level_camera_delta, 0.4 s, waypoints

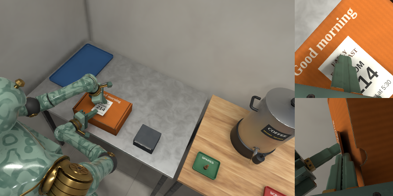R -177 1046 619, 61 23 75, -10 97 -22, 0. L -132 1044 691, 33 94 11, 8 9 -99, 0. Base. Camera 1144, 9 81 57, 99 -11 0

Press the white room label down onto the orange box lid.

R499496499500500500513 L500502500500500500504 B500500500
